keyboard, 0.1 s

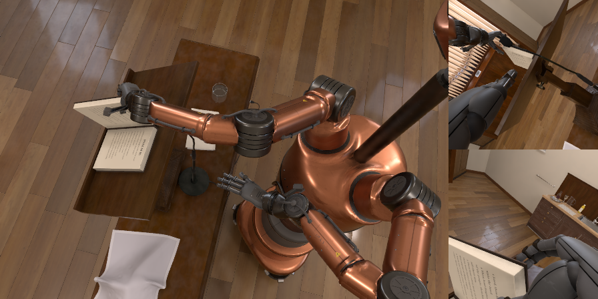R -243 1058 578, -39 92 1, -12 -6 99, 49, tips 13 8 104, 20 70 105, 5 70 105, -8 34 56. L 135 1097 296, -26 96 6, 81 25 -53, 26, tips 47 -87 62, 23 -122 80, 3 -129 86, -15 -121 81. Camera 2467, 7 93 37, 100 -7 0

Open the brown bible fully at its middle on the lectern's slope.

R> a1 f3 w3 e1 x4 thumb 0 4 0 index 0 -2 0 middle 0 -2 0
